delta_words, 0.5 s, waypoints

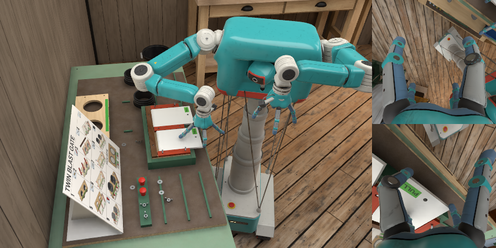R 90 1062 1115, 0 100 0, 16 0 -99, 101, tips 0 -57 123, 94 0 111, 0 57 123, -92 0 112. L 341 841 983, 0 100 0, -99 0 16, 126, tips 0 73 123, 73 0 123, 0 -73 123, -73 0 123. Base. Camera 1135, 1 67 75, 100 -2 0

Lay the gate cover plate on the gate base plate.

R left 8 down 1 near 1 tipaway 0 open 1t500500500i503500497m500500500r497500497 L right 0 B500500500
